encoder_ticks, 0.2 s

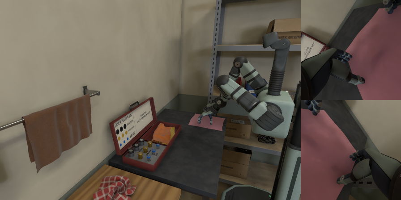R joints 145 -1 -21 132 -26 21 -20, 449 -254 31, 1 1 -100, 100 10 1, 70, tips 12 -2 105, 17 80 106, 3 80 105, -11 81 102. L joints 123 -15 64 103 70 8 32, 437 -72 30, 0 1 -100, -100 -10 -1, 70, tips 12 2 105, 18 -80 106, 3 -80 105, -11 -81 102. Torso joints 598. Base. Camera 158 1208 616, 49 -82 -30, -86 -51 -2
3700,2039,1807,3553,1754,2285,1819,70,12,-2,105,17,80,106,3,80,105,-11,81,102,3447,1872,2778,3222,2844,2138,2416,70,12,2,105,18,-80,106,3,-80,105,-11,-81,102,598,0,0,2048

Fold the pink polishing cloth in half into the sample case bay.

3680,2044,1812,3550,1754,2304,1815,69,12,-2,105,17,80,106,3,81,105,-11,81,102,3435,1863,2768,3217,2840,2148,2421,70,13,1,105,18,-80,105,3,-80,105,-10,-80,102,598,0,0,2048
